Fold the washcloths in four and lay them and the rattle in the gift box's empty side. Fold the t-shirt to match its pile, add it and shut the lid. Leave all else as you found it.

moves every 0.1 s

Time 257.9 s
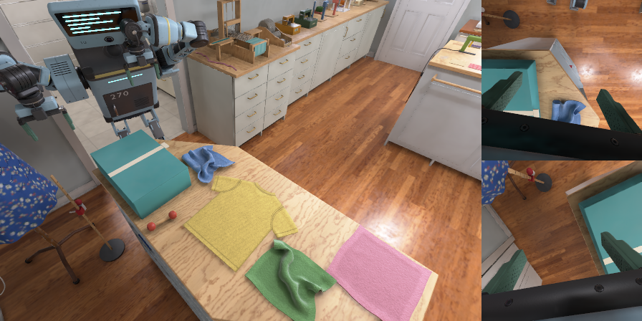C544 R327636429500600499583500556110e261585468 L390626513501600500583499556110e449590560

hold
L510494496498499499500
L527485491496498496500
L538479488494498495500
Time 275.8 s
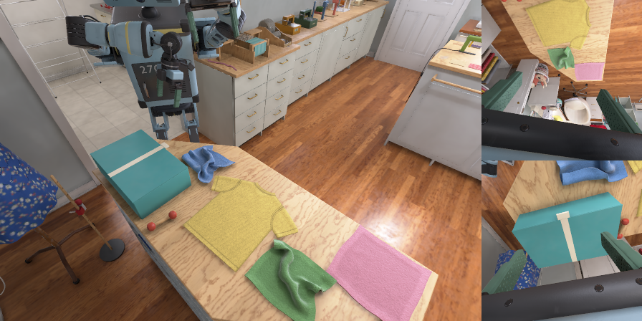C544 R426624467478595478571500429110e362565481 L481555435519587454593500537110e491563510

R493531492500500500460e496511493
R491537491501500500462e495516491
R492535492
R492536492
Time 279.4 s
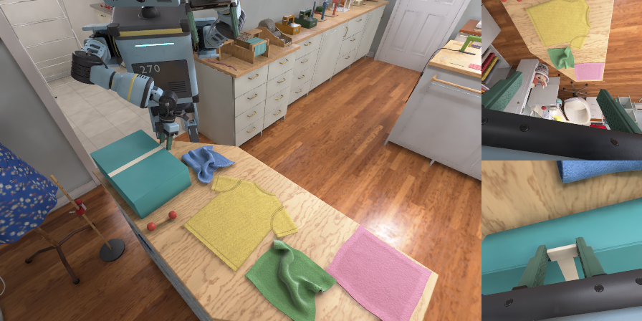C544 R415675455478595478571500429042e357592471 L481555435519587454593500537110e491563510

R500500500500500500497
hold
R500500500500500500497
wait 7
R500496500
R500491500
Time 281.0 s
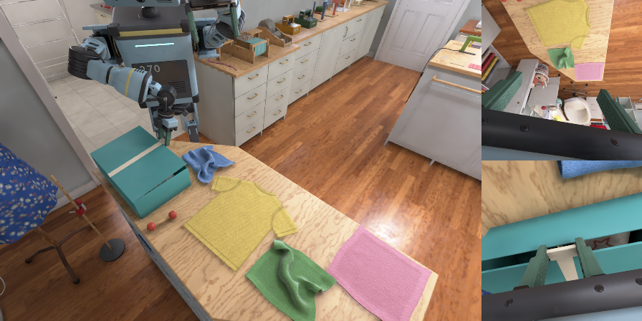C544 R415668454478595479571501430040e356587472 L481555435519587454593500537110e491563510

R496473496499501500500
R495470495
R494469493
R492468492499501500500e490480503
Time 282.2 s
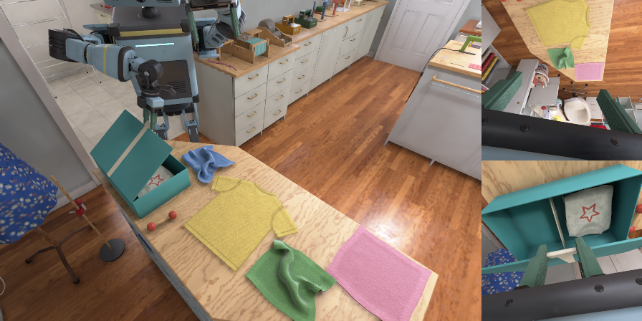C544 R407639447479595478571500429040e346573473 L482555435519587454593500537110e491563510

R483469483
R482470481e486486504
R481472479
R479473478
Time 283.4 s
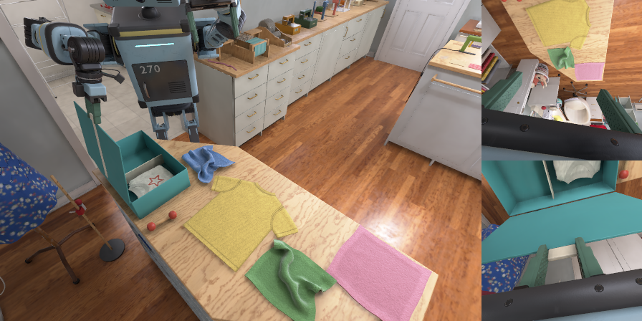C544 R376612416479595478571499430040e329566476 L481554435519587454593500537110e491563510

R473496473e497505497
R475498475500500501500e498505498
R478500477
R482501482
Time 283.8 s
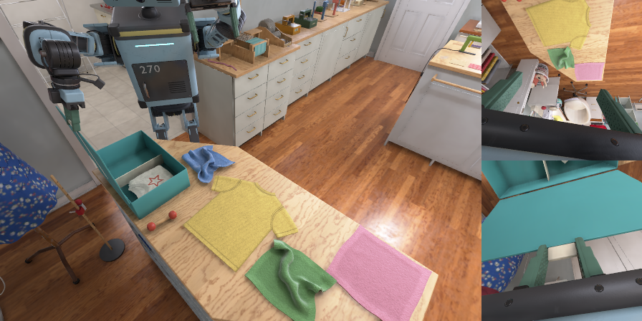C544 R366611405479595478571499430040e327568475 L481555435519587454593500537110e491563510

R490501490
hold
hold
hold
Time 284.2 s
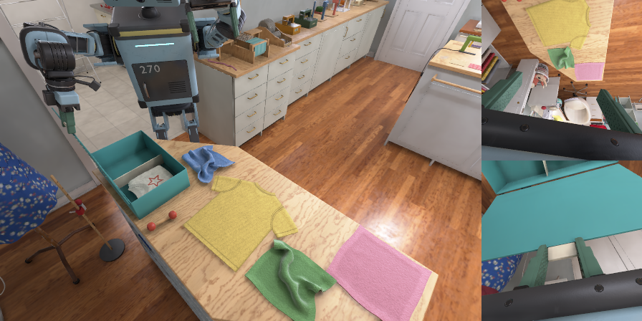C544 R364611404479595478571499430040e327569475 L481555435519587454593500537110e491563510

R494501494
R489502489
R492502491
R497501497
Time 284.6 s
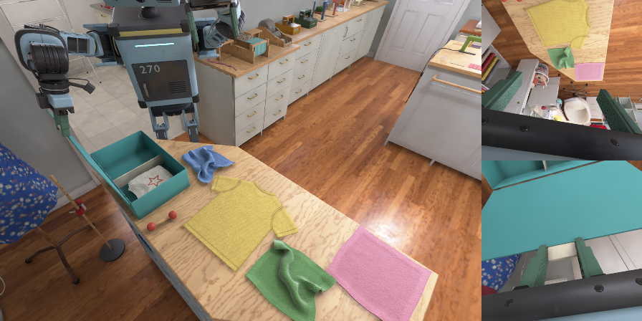C544 R361612401479595478571499429040e328570474 L481555435519587454593500537110e491563510

hold
hold
R494503494
R489504488
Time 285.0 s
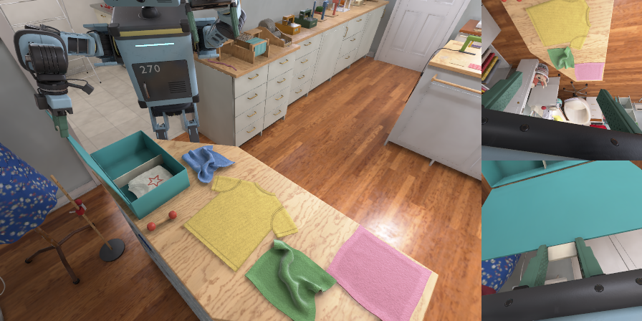C544 R360612399479595478571499429040e328571474 L481555435519587454593500537110e491563510

R491504491
hold
hold
hold
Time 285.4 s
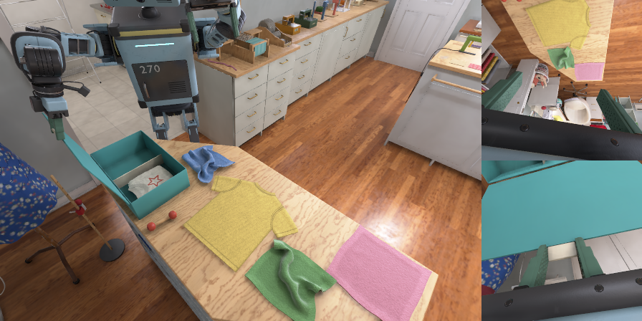C544 R358613398479595478571499429040e328572473 L481555435519587454593500537110e491563510

R494504494
R489506489
R491505491
hold
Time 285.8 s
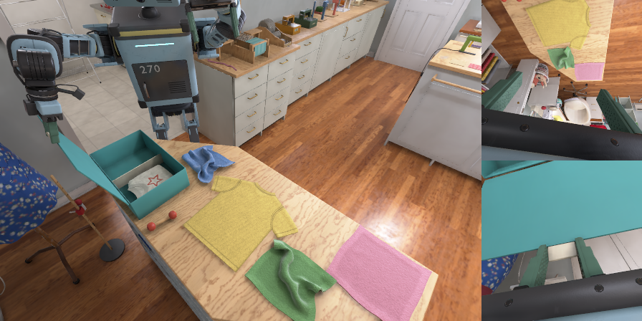C544 R355614395479595478571499430040e329573473 L481555435519587454593500537110e491563510

hold
R500503500
R499504500500500501521
hold
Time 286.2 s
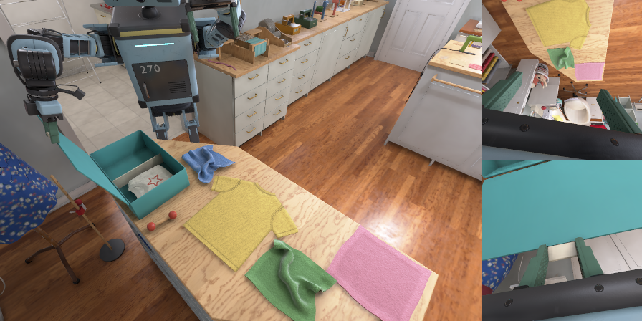C544 R355614395479595478571499430046e329573473 L481555435519587454593500537110e491563510

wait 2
R499504500
hold
R499503500
R501497502
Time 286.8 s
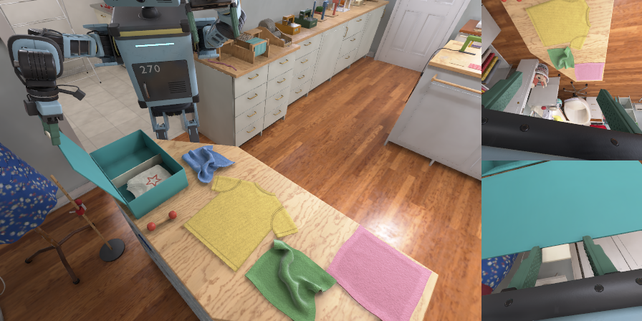C544 R355614395478595478571500430061e330573473 L481555435519587454593500537110e491563510

R502490503
R503484504
R504483504
R505484504
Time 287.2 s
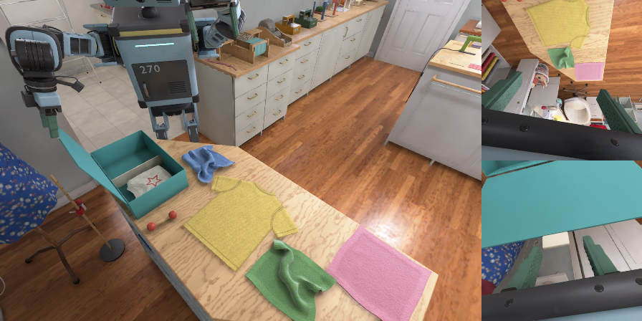C544 R357607396478595478571500430061e331571474 L481554435519587454593500537110e491563510

R504486503
R502491502
hold
hold
hold
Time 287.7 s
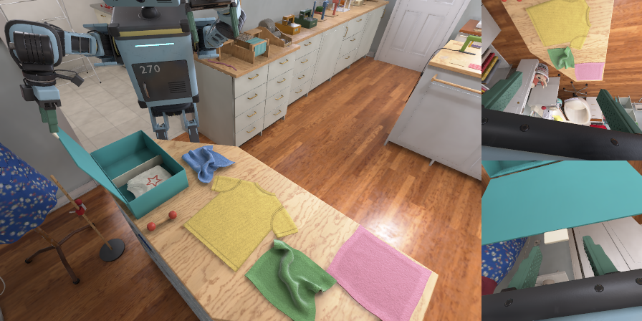C544 R358604397478595478571500430061e332569474 L481555435519587454593500537110e491563510

R506500505501497498497e495495503 L499504501501502500460
R513500512502492496500 L497509503502505500460
R520501520503488495497 L495515505503509499460e514509503
R526501525504485493500 L494519506503511498460e517511504
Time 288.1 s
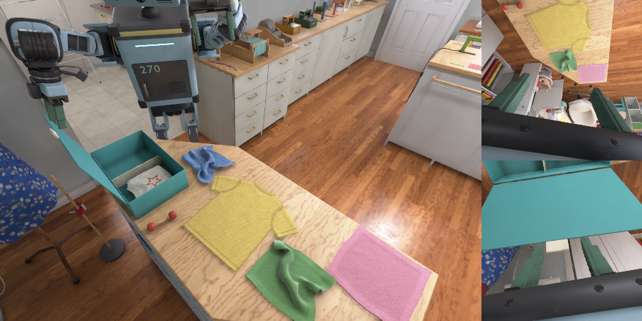C544 R363604402485597478578498438055e328567475 L480558436516588455595498530081e494566511

R528501527504484492497 L493520507504512498460e516511505
R527500526504483492500 L493520507504512498467e515508506
R522504523504483494497 L493521506504512499500e515508506
R517505520503482496500 L493520506504513499500e514506506
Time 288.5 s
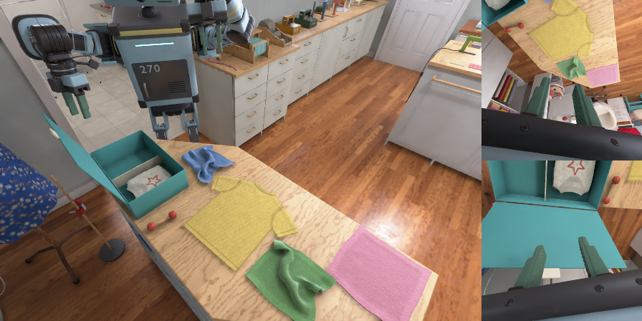C544 R374604413501598482591492459049e321567477 L477567440511589457599493512034e501570513

R511507516502482499497 L493520507504513498500e513505506
R506507513501481501500 L493519507504512498500e512504507
R503508511501481502497 L493519507504512499500e511502508
R502510510501482502500 L493520507504512499500e510502507
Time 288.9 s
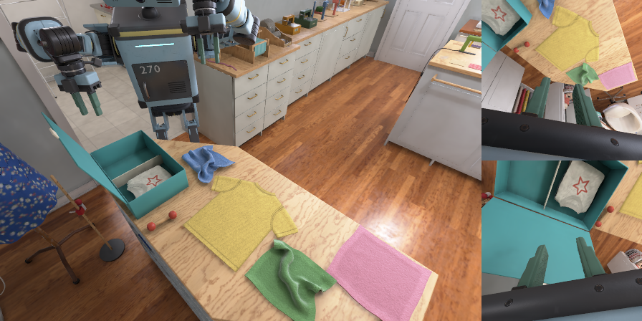C544 R378607419505599484598492484043e318569476 L474575442507591460599490495034e507572516

R502509510501482501497 L493520507504512499500e509502507
R501510510501481502500 L493521507504512498500e508503505
R502508510501481502497 L493519507504512498500e507504504
R502510510501482502500 L494520507504512498500
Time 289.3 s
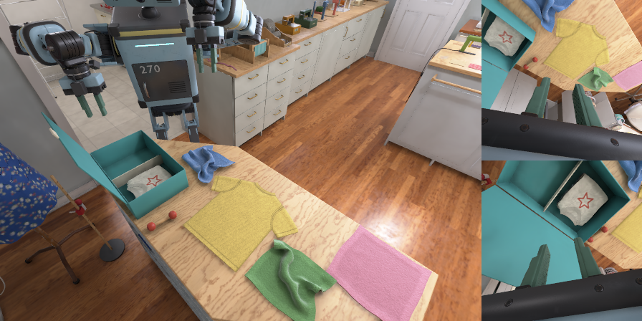C544 R379612424506599487599496516037e315571476 L471585446502594466596488473034e511573518

R502508510501481501497 L494519507504513499500
R502509510501481501500 L493520507504512499500
R501510511501482502500 L493520507504512498500
R501509510500482502500 L493520507504512498500
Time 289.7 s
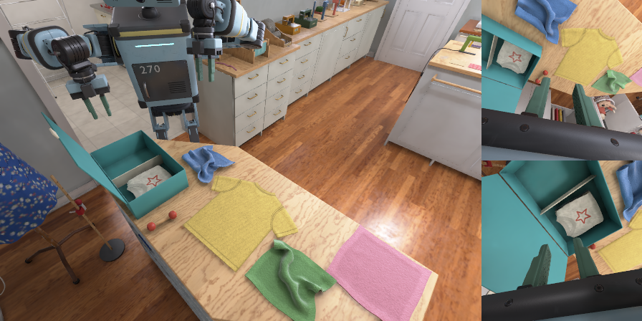C544 R380616428507599490592497540034e313574476 L468593449499595470589488457034e513578518

R502509510500481502500e498502500 L494519507504512498500
R502509511501481502500e498502500 L494520507504512498500
R502509510501482501500e497504500 L493520507504512499500
R501510510501482501500 L494521507504512499500
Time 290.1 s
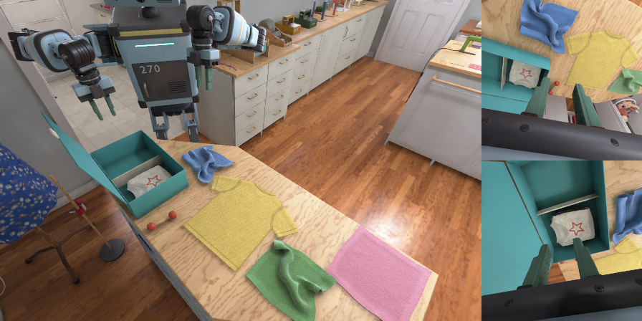C544 R381620433507600493574500567034e311575476 L465603452496597477578489438034e514582518

R501508510501481502500 L494519507503512498500
R501509510501482502500 L494520507504512498500
R502509510500482502500 L494520508504512498500
R502509510500481502500 L494519508504512498500
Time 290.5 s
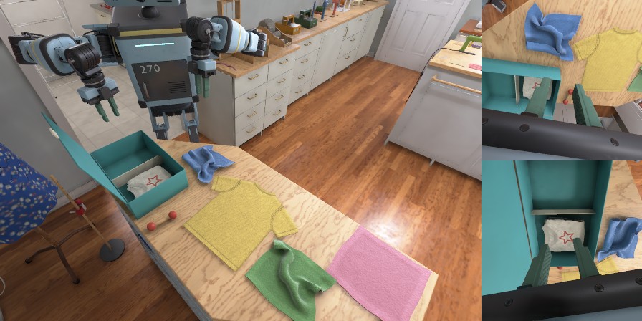C544 R381624437506600495552501585034e311578475 L463612456496599483565490424034e515587518

R501509511501481501500 L494519507504512498500
R501509510501482501500 L493520507504512498500
R501509510501482502500e500501499 L493520507504512499500
R502509510501481502500 L494520508504513499500e500506499
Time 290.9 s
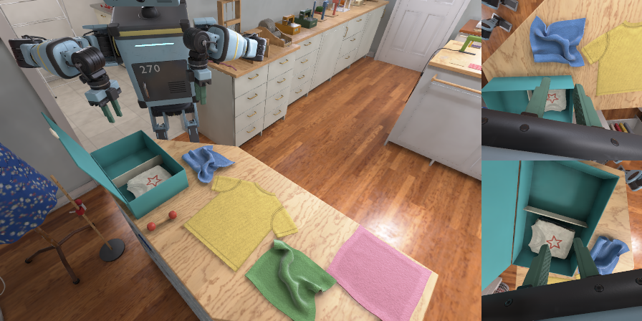C544 R382628442504600498525501597034e310580475 L460621459496599490549493413034e514591517

R502509510501481502500 L495519508504512498500
R502507510500481501500 L495518507503512498500
R501511510501481502500 L494522507504512498500
R501509509501482502500 L494519507504512498500
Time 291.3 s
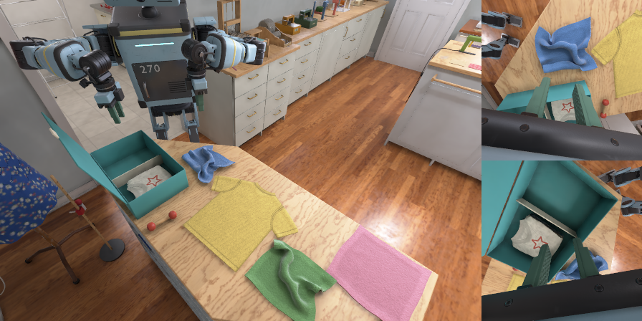C544 R383632446502600499500501600034e310582474 L458628462498600495534496406034e514594516

R501506508500486501500 L495515506503510499500
R500505506500490501500 L497510504502507499500
R500503503 L499505502
R500501501500498500500 L499502501
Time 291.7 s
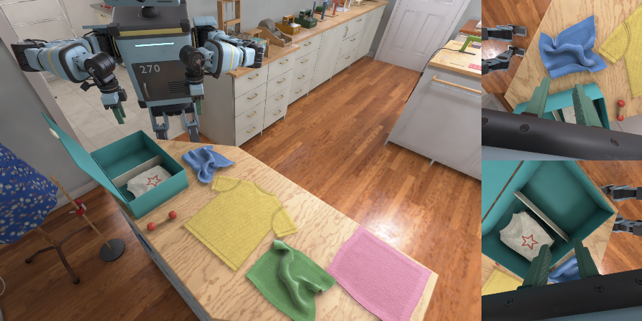C544 R383634449500600500480500598034e311583474 L456634464500600500521500402034e513596515

hold
L500500500
hold
B500502499
B499505496
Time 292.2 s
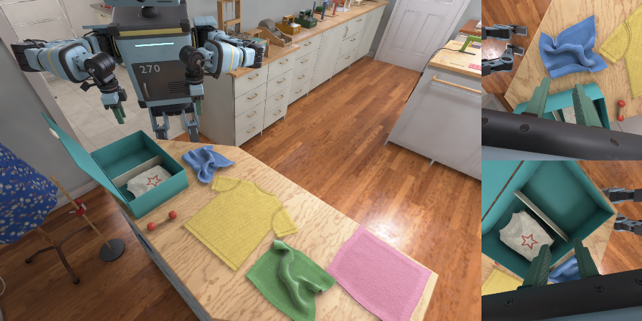C544 R383634449500600500479500598034e311583474 L456634464500600500521500402034e513597515

B499508493
B498512491
B498516488
B497519486
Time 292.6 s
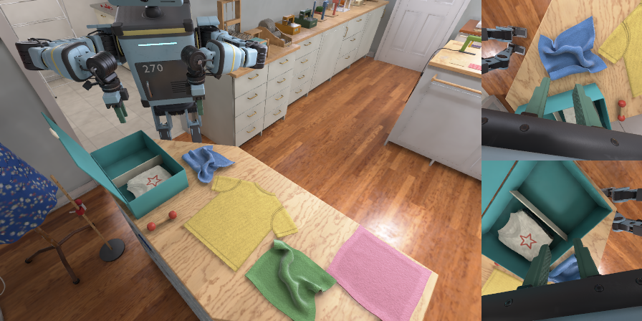C544 R384634451500600500482500598034e313583478 L458634464500600500518500402034e517597514

B497521484
B497524481
B496527479
R501500500 B496530477
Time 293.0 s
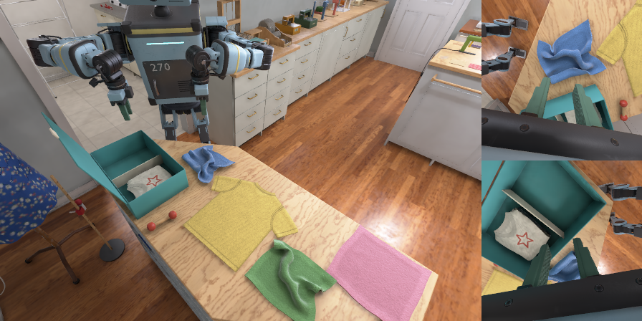C544 R388634455500600500488500599034e318583487 L462634465500600500513500401034e523597510

B496532476
B495533474
B495535473
B495536472
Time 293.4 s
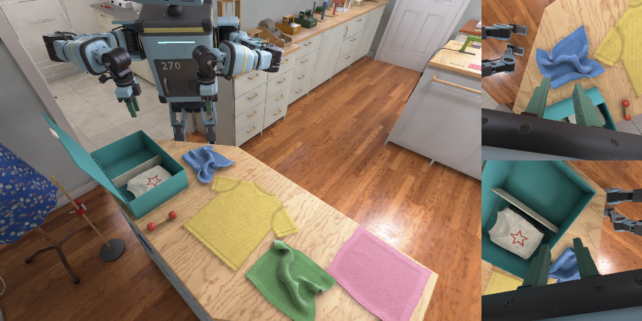C544 R393634461500600500496500600034e326583498 L468634465500600500505500400034e533597505

B495537472
B495538471
B496538471
B496538470
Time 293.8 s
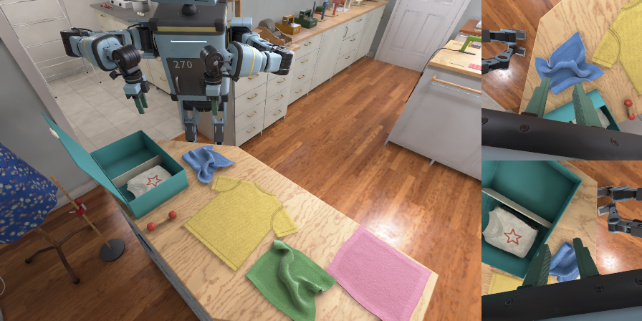C544 R400634467500600500505500600034e336583510 L474634464500600500496500400034e542597498

B495538470
B495537471
B495536473
B495535473
